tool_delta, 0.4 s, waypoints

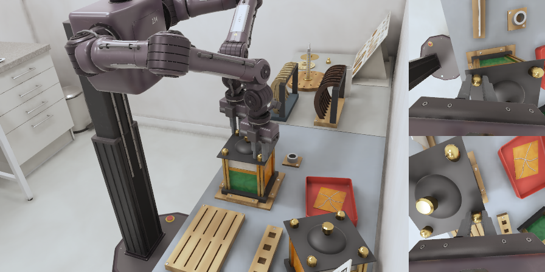R 102 694 967, 0 100 0, 78 0 -62, 21. L 44 693 1126, 0 100 0, 78 0 -63, 21. Base. Camera 882, -6 53 85, 99 11 0

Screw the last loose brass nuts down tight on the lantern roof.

R500499500501500609489 L500499500500500609489 B500500500
